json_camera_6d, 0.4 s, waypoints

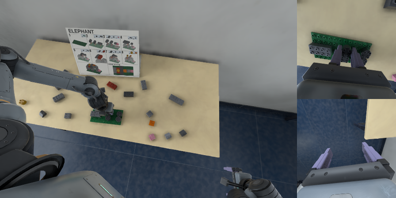R 366 374 633, 0 36 93, 7 -93 36, 94. L -243 79 857, 0 36 93, 99 10 -4, 30. Base. Camera 863, 0 -36 -93
{"right": {"position": [0.366, 0.374, 0.633], "rotation": [-0.997, -0.068, 0.024, 0.073, -0.931, 0.358], "gripper": 0.094}, "left": {"position": [-0.243, 0.079, 0.857], "rotation": [0.105, -0.927, 0.360, 0.994, 0.099, -0.036], "gripper": 0.030}, "base": [0.000, 0.000, 0.000]}

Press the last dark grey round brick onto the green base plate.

{"right": {"position": [0.366, 0.374, 0.633], "rotation": [-0.997, -0.068, 0.024, 0.072, -0.931, 0.358], "gripper": 0.094}, "left": {"position": [-0.243, 0.082, 0.861], "rotation": [0.103, -0.927, 0.360, 0.995, 0.097, -0.035], "gripper": 0.000}, "base": [0.000, 0.000, 0.000]}
